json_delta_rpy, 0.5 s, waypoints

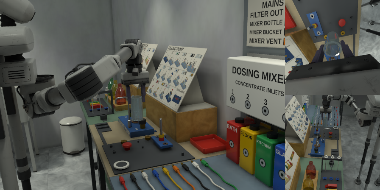R 628 -45 201, 0 0 -100, -100 1 0, 51. Base. Camera 315 -1135 485, 29 93 -23, 95 -31 -5

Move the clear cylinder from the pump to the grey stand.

{"arm": {"position": {"x": -47.0, "y": -91.0, "z": -76.2}, "rotation": {"roll": 0.0, "pitch": 0.2, "yaw": 0.0}, "grip": 0.41}, "base": {"forward": -0.1, "left": 0.0, "turn_left": 0.0}}
